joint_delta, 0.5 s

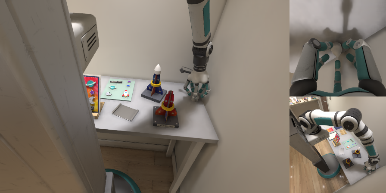R joints 58 72 74 -15 26 55, 377 -561 897, -2 -19 -98, -17 -97 19, 51, tips 0 -34 146, 32 -10 147, 21 26 147, -20 27 147, -32 -10 147. Torso joints 921. Base. Camera -218 -194 1333, 78 -10 -61, -7 -99 7

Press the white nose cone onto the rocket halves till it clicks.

R505542458521507483465t500516501i487504500m490490500r508489500l514505500 B500500499
